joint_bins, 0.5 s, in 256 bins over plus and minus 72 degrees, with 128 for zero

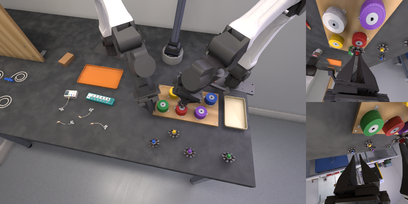R joints 47 8 113 17 91 13, 348 17 79, 47 48 -74, -59 80 14, 14. L joints 33 -11 125 44 71 -39, 277 124 80, 11 -47 -88, 97 25 -1, 10. Camera 605 119 610, -47 -17 -87, -34 94 -1

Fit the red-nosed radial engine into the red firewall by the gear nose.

128 128 128 128 128 128 49 127 131 128 127 128 127 2
